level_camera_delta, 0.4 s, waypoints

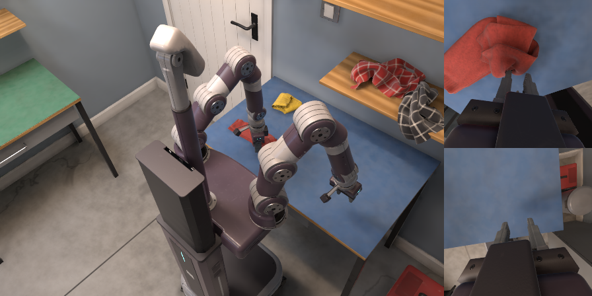R 340 1154 729, 22 95 21, 70 0 -71, 40. L 42 1263 1068, 0 100 1, 12 1 -99, 28. Base. Camera 2066, -7 76 65, 100 9 0

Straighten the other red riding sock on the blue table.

R500500500 L499472512500496500507 B500500500
